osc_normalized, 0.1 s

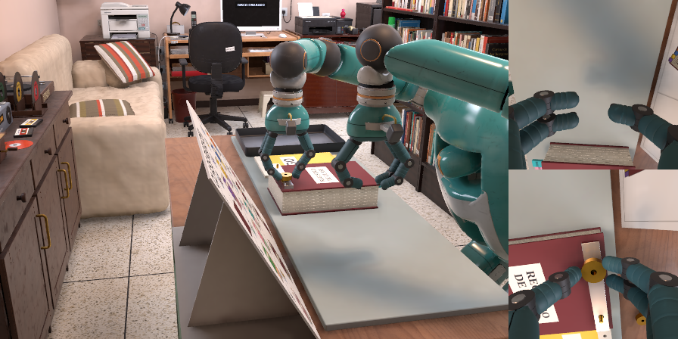R 576 5 96, 0 0 -100, 98 -18 0, 24, tips 0 -21 145, 12 18 145, -12 21 146. L 510 248 146, -1 0 -100, 100 -9 -1, 27, tips 0 23 129, 12 -21 130, -12 -21 130. Base. Camera 932 1011 488, -26 -90 -34, -96 27 0

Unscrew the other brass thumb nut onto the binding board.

[0.002, 0.004, -0.001, 0.005, -0.006, -0.332, 0.63, 0.000, 0.000, 0.000, 0.000, 0.000, 0.000, 0.000, 0.000, 0.000, 0.000, 0.000, 0.000, 0.000, 0.000, 0.000, 0.56, 0.000, 0.000, 0.000, 0.000, 0.000, 0.000, 0.000, 0.000, 0.000, 0.000, 0.000, 0.000]
